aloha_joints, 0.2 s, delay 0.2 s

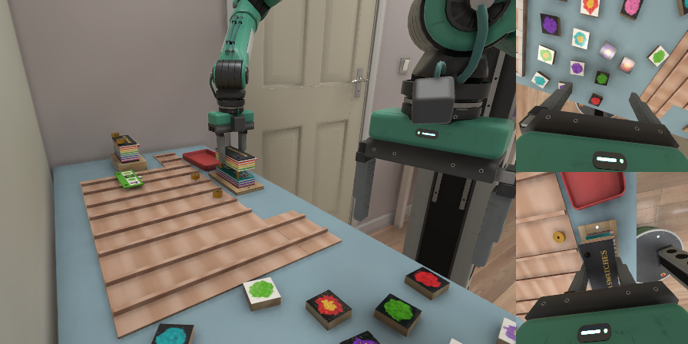R joints -10 70 -37 111 48 -58 -39, 316 -444 65, 1 -1 -100, -98 21 -1, 48. L joints 38 23 -66 97 44 -94 62, 496 66 138, 0 0 -100, 0 -100 0, 110. Torso joints 871. Base. Camera 816 143 304, -67 -66 -34, -70 71 0
[0.666, 0.398, -1.146, 1.698, 0.761, -1.640, 1.085, 1.00, -0.174, 1.225, -0.640, 1.944, 0.834, -1.015, -0.681, 0.44, 0.871, 0.000, 0.000, 0.000]

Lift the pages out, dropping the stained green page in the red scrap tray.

[0.666, 0.398, -1.146, 1.698, 0.761, -1.640, 1.085, 1.00, -0.180, 1.261, -0.628, 1.982, 0.854, -1.021, -0.664, 0.41, 0.871, 0.000, 0.000, 0.000]
